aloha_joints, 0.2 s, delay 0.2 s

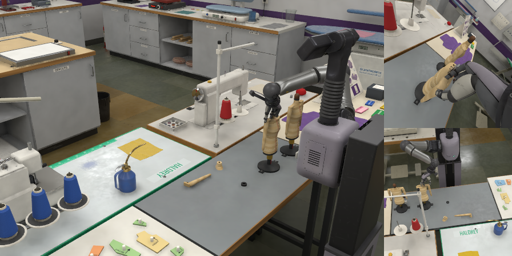R joints 144 57 42 127 83 98 -29, 424 -252 1035, 22 5 -97, 1 -100 -5, 20, tips 13 17 104, 13 60 105, 5 38 55, -8 36 49. Torso joints 778. Base. Camera -433 1238 1795, 60 -67 -43, -75 -66 0
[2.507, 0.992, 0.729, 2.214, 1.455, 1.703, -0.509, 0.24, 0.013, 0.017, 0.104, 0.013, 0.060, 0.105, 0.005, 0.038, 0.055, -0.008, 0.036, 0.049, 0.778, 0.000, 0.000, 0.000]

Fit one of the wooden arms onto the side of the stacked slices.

[2.504, 0.988, 0.731, 2.212, 1.458, 1.701, -0.505, 0.29, 0.013, 0.014, 0.104, 0.012, 0.063, 0.105, 0.005, 0.037, 0.054, -0.008, 0.036, 0.048, 0.778, 0.000, 0.000, 0.000]
